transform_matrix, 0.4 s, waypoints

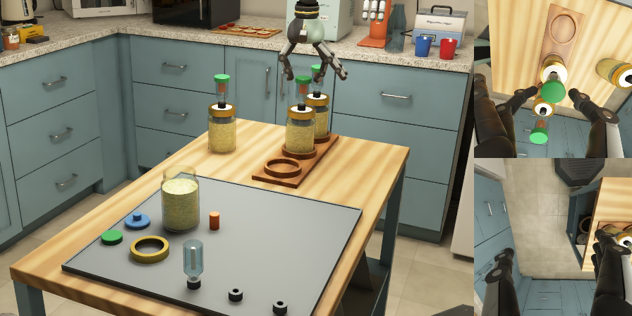R 492 -323 332, 0 0 -100, 0 100 0, 126, tips 0 -75 145, 23 74 147, 0 74 147, -23 74 147. L 612 107 230, -1 0 -100, 100 8 -1, 50, tips 0 35 145, 23 -101 130, 0 -33 147, -23 -100 132. Base. Camera 313 1489 615, 30 -87 -40, -94 -33 1
right matrix: -1.000 0.000 -0.002 0.492 0.000 1.000 0.002 -0.323 0.002 0.002 -1.000 0.332; gripper: 0.126; thumb: 0.000 -0.075 0.145; index: 0.023 0.074 0.147; middle: 0.000 0.074 0.147; ring: -0.023 0.074 0.147
left matrix: -0.078 0.997 -0.012 0.612 0.997 0.078 0.004 0.107 0.005 -0.012 -1.000 0.230; gripper: 0.050; thumb: 0.000 0.035 0.145; index: 0.023 -0.101 0.130; middle: 0.000 -0.033 0.147; ring: -0.023 -0.100 0.132
base: 0.000 0.000 0.000

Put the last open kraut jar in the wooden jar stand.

left matrix: -0.078 0.997 -0.012 0.612 0.997 0.079 0.003 0.107 0.004 -0.012 -1.000 0.245; gripper: 0.051; index: 0.023 -0.102 0.130; ring: -0.023 -0.103 0.129
